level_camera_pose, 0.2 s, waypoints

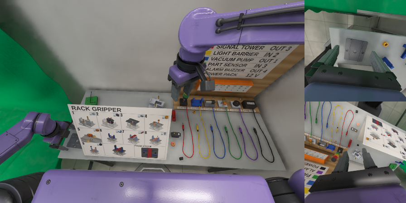R 101 350 255, 2 100 -4, -88 0 -48, 42. L -429 637 178, 0 100 0, 12 0 99, 94. Base. Head 1 58. Camera 1536, 0 84 54, 100 0 0
R525587314502600496412500452042 L393659294500600500512500599094 B500500500 E500500

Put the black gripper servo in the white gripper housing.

R527590311499600500426500433042
